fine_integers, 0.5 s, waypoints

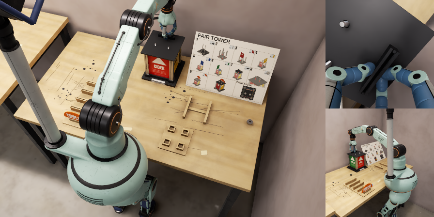R 659 -20 220, -6 -1 -100, 100 3 -6, 7, tips 0 -16 145, 4 8 141, -6 8 142. Base. Camera -462 -406 1252, 53 20 -82, 33 -95 -2
65868,-2034,21953,-21661,-22271,698,698,0,-1604,14490,416,784,14108,-581,760,14166,0,0,0

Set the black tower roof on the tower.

65779,-2089,21854,-21644,-22256,730,1112,0,-1816,14493,623,893,14112,-783,868,14171,1,13,0
